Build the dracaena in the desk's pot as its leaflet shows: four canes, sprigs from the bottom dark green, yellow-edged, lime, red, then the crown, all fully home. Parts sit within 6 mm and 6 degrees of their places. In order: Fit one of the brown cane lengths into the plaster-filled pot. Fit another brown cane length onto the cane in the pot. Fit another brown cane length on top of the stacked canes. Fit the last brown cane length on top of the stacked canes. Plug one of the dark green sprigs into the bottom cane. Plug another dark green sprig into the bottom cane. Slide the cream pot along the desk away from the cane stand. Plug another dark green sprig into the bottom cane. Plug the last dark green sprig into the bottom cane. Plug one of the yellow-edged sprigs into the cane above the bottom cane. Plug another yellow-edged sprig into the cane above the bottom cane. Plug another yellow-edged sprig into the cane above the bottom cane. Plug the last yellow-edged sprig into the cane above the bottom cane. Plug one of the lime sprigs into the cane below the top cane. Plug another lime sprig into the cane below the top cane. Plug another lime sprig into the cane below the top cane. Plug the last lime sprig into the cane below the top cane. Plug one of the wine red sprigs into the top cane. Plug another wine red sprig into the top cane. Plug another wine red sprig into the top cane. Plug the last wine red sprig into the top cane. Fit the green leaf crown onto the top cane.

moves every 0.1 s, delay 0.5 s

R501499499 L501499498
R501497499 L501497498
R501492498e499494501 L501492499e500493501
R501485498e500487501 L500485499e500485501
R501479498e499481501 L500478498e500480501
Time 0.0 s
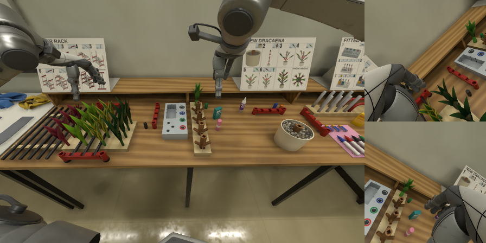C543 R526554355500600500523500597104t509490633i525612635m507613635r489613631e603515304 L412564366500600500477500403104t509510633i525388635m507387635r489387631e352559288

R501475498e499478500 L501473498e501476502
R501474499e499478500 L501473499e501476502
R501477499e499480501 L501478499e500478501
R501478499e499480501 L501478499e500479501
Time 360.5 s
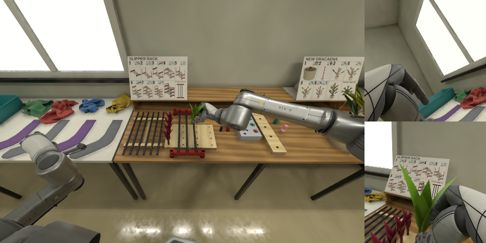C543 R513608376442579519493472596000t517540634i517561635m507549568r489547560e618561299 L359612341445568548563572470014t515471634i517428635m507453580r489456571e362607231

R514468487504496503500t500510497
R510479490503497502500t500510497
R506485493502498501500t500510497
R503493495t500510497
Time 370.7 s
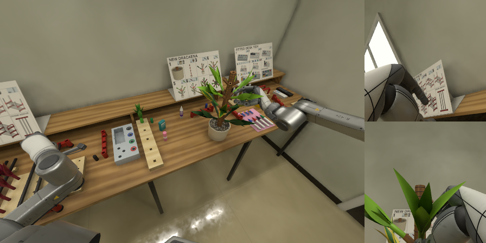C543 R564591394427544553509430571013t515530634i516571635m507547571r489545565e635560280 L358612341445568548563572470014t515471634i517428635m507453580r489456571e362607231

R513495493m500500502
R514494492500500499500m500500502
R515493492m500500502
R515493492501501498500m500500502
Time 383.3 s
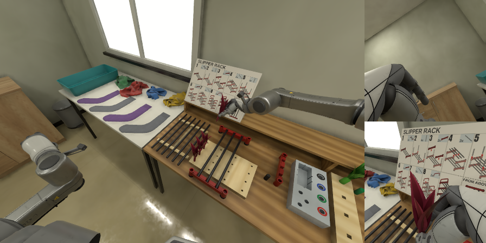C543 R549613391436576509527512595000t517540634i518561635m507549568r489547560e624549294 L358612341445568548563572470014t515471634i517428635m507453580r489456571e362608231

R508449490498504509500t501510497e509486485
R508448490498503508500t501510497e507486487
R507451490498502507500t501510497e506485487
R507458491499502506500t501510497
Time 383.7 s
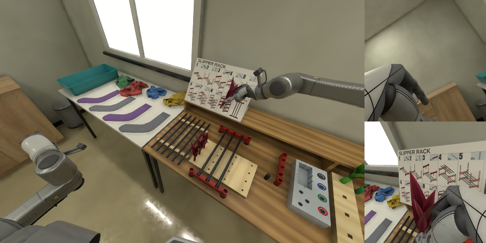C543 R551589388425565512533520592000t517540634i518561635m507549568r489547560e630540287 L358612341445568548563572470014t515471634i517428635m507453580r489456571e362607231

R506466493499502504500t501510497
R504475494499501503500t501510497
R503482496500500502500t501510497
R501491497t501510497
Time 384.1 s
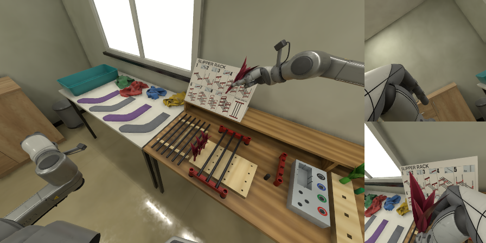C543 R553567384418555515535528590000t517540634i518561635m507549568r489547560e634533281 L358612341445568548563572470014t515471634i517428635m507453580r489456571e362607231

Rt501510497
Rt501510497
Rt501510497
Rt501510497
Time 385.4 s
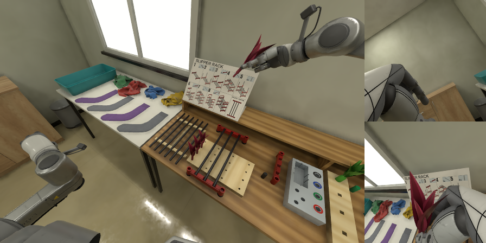C543 R556549381414549517535532588000t517540634i518561635m507549568r489547560e635527276 L359612341445569548563572470014t515471634i517428635m507453580r489456571e362607231

Rt501510497 B484451485
Rt501510497 B483447483
Rt501510497 B481443481
Rt501511497 B480441481
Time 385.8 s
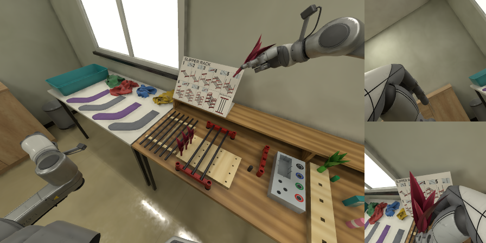C543 R556549381414549517535532588000t517540634i518561635m507549568r489547560e634527277 L359612341445568548563572470014t515471634i517428635m507453580r489456571e360607231

Rt501511497 B479438480
Rt501510497 B479435479
Rt501510496 B478433479
Rt501510496 B477432479
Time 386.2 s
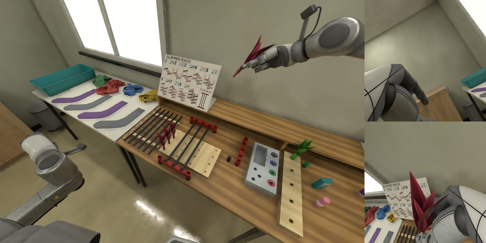C543 R556549381414549517535532588000t517540634i518561635m507549568r489547560e633527278 L359612341445568548563572470014t515471634i517428635m507453580r489456571e359607232

Rt501510496 B476430478
Rt501510497 B476430477
Rt501510497 B476429477
Rt501510497 B477429477
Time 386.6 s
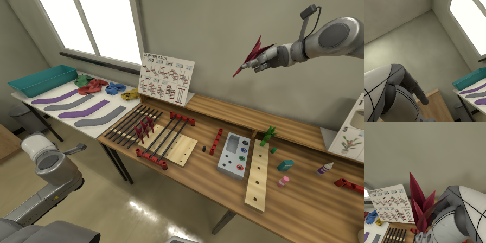C543 R556549381414549517535532588000t517540634i518561635m507549568r489547560e632527279 L358612341445568548563572470014t515471634i517428635m507453580r489456571e359607232

Rt501511497 B477430478
Rt501511497 B477431478
Rt501511497 B477432478
Rt501510497 B478434479
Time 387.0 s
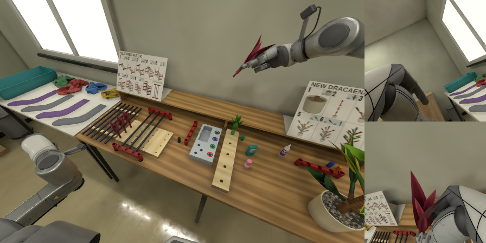C543 R556549381414549517535532588000t517540634i518561635m507549568r489547560e631527279 L358612341445568548563572470014t515471634i517428635m507453580r489456571e358607232

Rt501510497 B479437480
Rt501510497 B480440481
Rt501510497 B481443482
Rt501510497 B482447483
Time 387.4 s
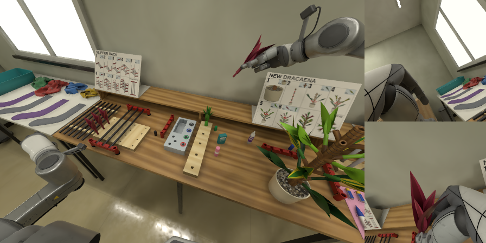C543 R556549381414549517535532588000t517540634i518561635m507549568r489547560e631527279 L358612341445568548563572470014t515471634i517428635m507453580r489456571e358607232

Rt501511497 B484450484
Rt501511497 B485455485
Rt501511496 B487459487
Rt501510496 B488464489
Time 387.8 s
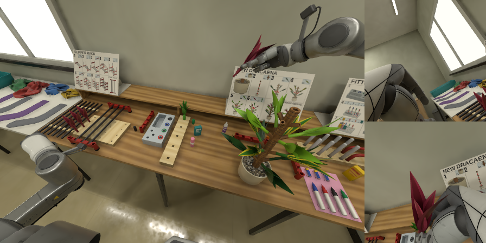C543 R556549381414549517535532588000t517540634i518561635m507549568r489547560e632527279 L358611341445568548563572470014t515471634i517428635m507453580r489456571e358607232

Rt501510496 B490469490
Rt501510497 B492474491
Rt501510497 B494480493
Rt501510497 B495485496
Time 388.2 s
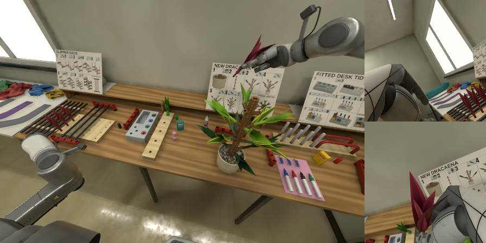C543 R556549381414549517535532588000t517540634i518561635m507549568r489547560e633527278 L358611341445568548563572470014t515471634i517428635m507453580r489456571e359607232

Rt501511497 B497491498
Rt501511497 B499496499
Rt501511497
Rt501510497
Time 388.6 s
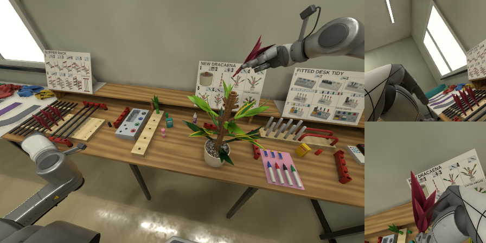C543 R556549381414549517535532588000t517540634i518561635m507549568r489547560e634527278 L358611341445568548563572470014t515471634i517428635m507453580r489456571e360607232

Rt501510496
Rt501510496
Rt501510497
Rt500510497
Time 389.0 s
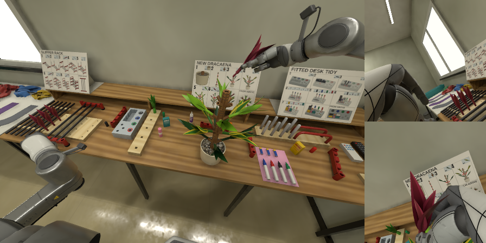C543 R556549381414549517535532588000t517540634i518561635m507549568r489547560e635527277 L358611341445568548563572470014t515471634i517428635m507453580r489456571e361607232

Rt500510497
Rt501511497
Rt501511497
Rt501511497
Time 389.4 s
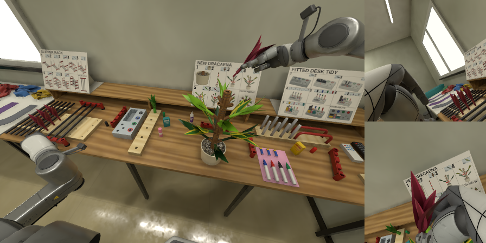C543 R556549381414549517535532588000t517540634i518561635m507549568r489547560e636527276 L358612341445568548563572470014t515471634i517428635m507453580r489456571e362607231

R501501498499499501500t501510497
R502505498498498502500t501510496
R502509497496496503500t501511496
R503513497494495503500t501511497
R504518496492493505500t500510497
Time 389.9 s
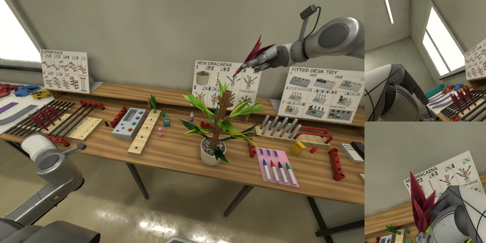C543 R556549381414549517535532588000t517540634i518561635m507549568r489547560e636527276 L358612341445568548563572470014t515471634i517428635m507453580r489456571e362607231

R505521495491492506500t500510497
R505523495491491506500t501511497
R505522495491491506500t501511497
R503518495492492506500t501511497
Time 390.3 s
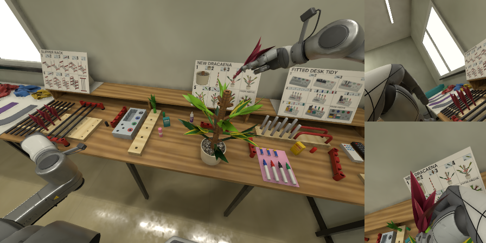C543 R556551381413547512532535588000t517540634i518561635m507549568r489547560e636530277 L358612341445568548563572470014t515471634i517428635m507453580r489456571e362607231

R501513495494494505500t501510496
R499508496496495503500t501510496
R498503498497497502500t500510496
Rt500511497
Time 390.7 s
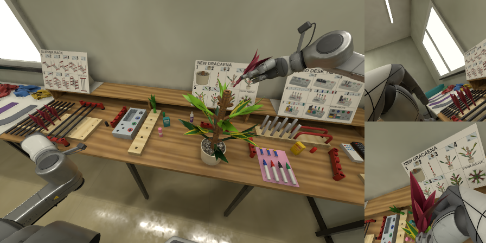C543 R558560379409541496518548586000t517540634i518561635m507549568r489547560e636540279 L358612341445568548563572470014t515471634i517428635m507453580r489456571e362607231

R499500499t500511497
Rt500511497
Rt500511497
Rt500511497
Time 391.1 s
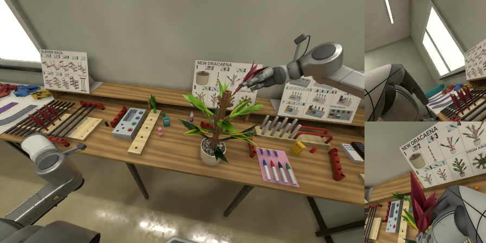C543 R558566377407533484506557582000t517540634i518561635m507549568r489547560e634547282 L358612341445568548563572470014t515471634i517428635m507453580r489456571e362607231

R500500497t500511496
R498502496500499500500t500511496
R497503496t500510496
R497503496t500510497
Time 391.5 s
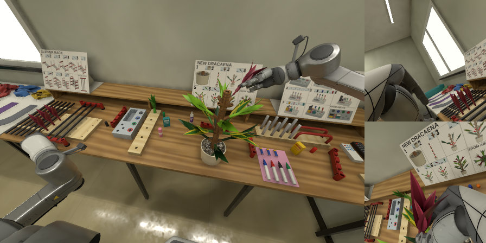C543 R558567377407532482505559581000t517540634i518561635m507549568r489547560e634547283 L358612341445568548563572470014t515471634i517428635m507453580r489456571e362607231

R497504496t500510497
R496504495t500511497
R495504495t500511497
R495504495t500511497
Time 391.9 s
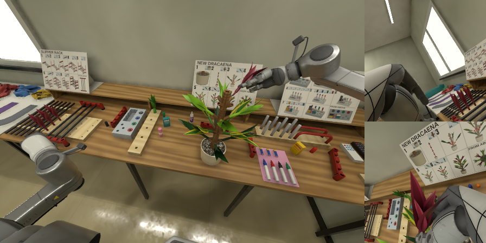C543 R557567376407532482505559581000t517540634i518561635m507549568r489547560e634547283 L358612341445568548563572470014t515471634i517428635m507453580r489456571e362607231

R495505495t500511496
R495504495t500511496
R497502496t500511496
Rt500510497
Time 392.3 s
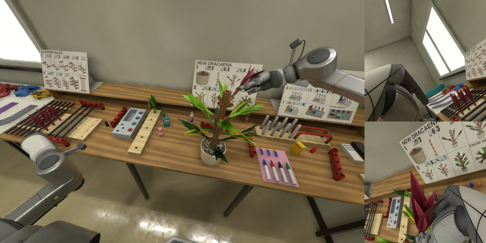C543 R556569375407532481504559581000t517540634i518561635m507549568r489547560e634548282 L358612341445568548563572470014t515471634i517428635m507453580r489456571e362607231

Rt500510497
Rt500510497
Rt500508498i501493498
Rt500503499i500497499
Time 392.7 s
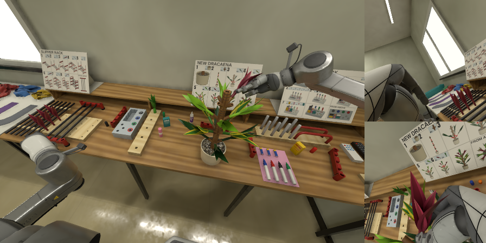C543 R553571373407532482504559581000t517540634i518561635m507549568r489547560e635549282 L358612341445568548563572470014t515471634i517428635m507453580r489456571e362607231

Rt500499500i500501500
hold
Rt500499500i500501500
hold
